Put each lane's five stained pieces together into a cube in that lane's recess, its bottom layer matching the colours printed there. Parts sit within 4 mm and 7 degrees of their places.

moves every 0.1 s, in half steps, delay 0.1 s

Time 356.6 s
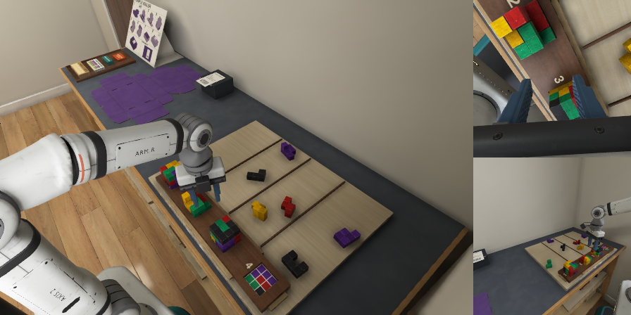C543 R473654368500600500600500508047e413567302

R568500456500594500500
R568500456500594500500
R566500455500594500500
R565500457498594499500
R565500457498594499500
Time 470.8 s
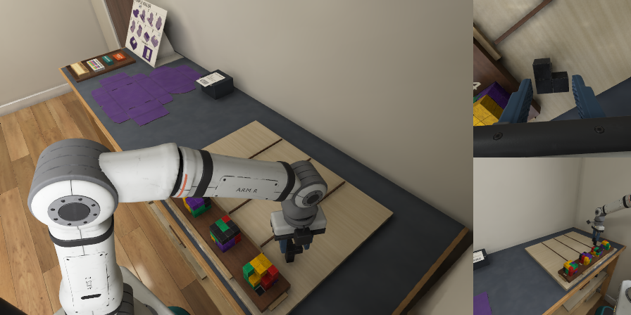C543 R524665341500600500599501513038e442570314

hold
hold
hold
R500500500500500500490
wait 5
R500484500
R501466498
R501436498
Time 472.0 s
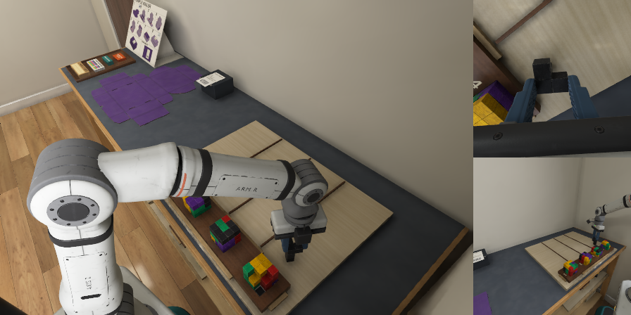C543 R524662341499600500599501513037e441570314

R499418497500498500500
R488420489500492500500
R475438476502482501500
R455460456502468501500
R437476439500454500500
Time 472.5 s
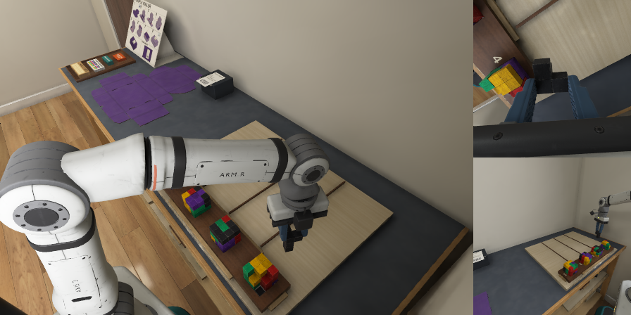C543 R519645336499600501597501526037e431568310

R429484431498448499500
R432488433497450501500
R450496449499462502500
R468504469499476502500
R486514486499488502500
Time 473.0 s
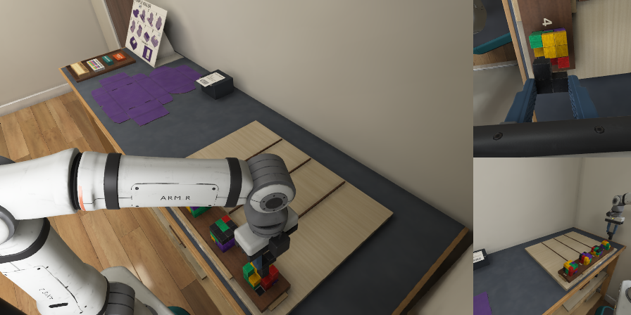C543 R504643322499600500580501559037e414567306

R495518497
R500514500
hold
hold
hold
R500510500
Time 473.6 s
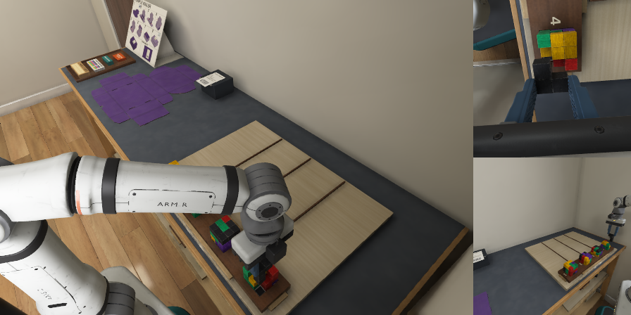C543 R504645321499600500579501561037e414567306

R498520499501500498500
R501530498
R501534498
R501536498
R500536500
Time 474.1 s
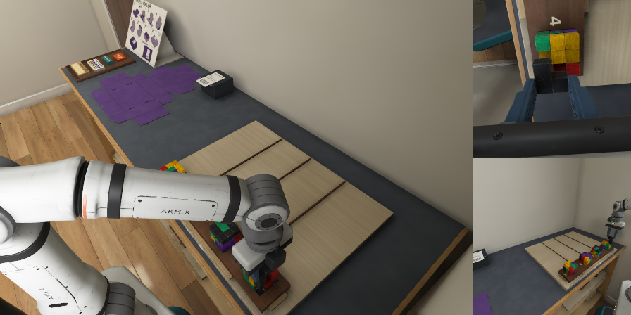C543 R504653321499600500579500561037e415566306

R499534502
R499532504
R501524503
R501518503
hold
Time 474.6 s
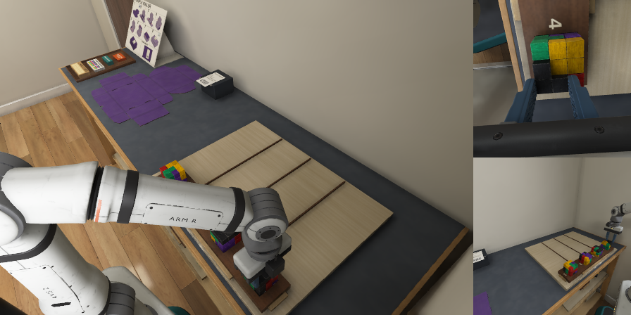C543 R504660321499600500579500561037e418566307

hold
hold
R500500500500500500510
R500500500500500500507
hold
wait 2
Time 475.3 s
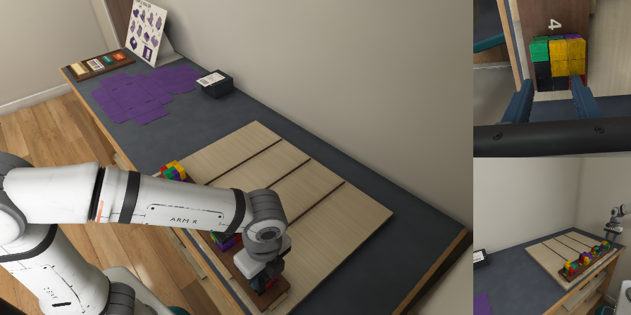C543 R504661321500600500579500561044e418566307

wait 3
R500486500
R500466500
R498442499
R500424500
R500412500
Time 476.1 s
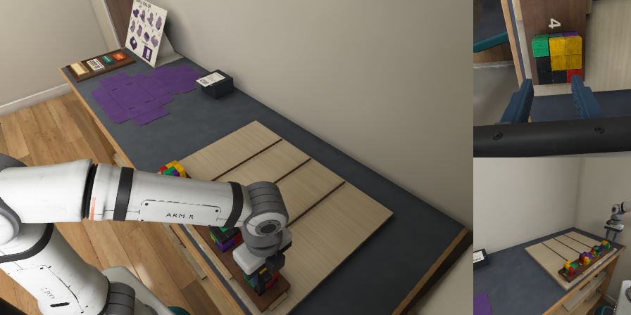C543 R504652321500600500579500561044e414566306

R500408500500500500536
R500418500
R500436500
R500464500
hold
